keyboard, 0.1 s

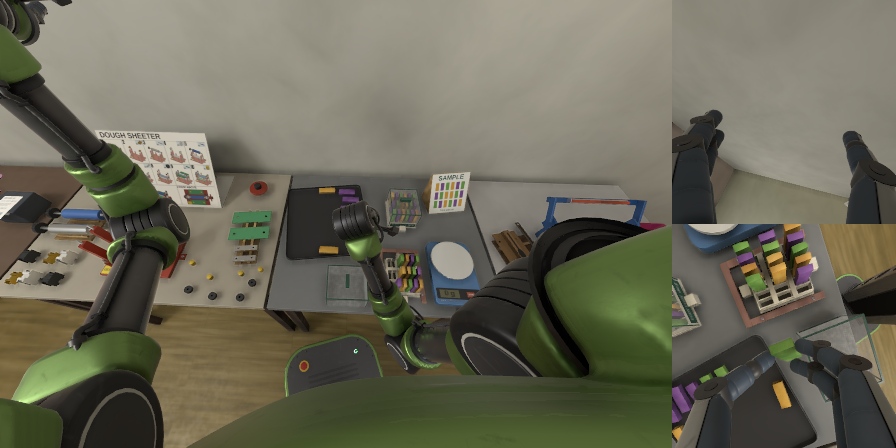R 105 618 316, 20 98 -8, -32 -1 -95, 18, tips 0 -19 145, 12 20 147, -12 13 145. L -499 54 507, -39 -28 88, -22 95 21, 126, tips 0 75 145, 12 -74 147, -12 -74 147. Base. Head -14 57. Camera 781, 0 84 54, 100 0 0

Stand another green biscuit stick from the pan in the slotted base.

R> d17 f9 s6 k1 l5 x15
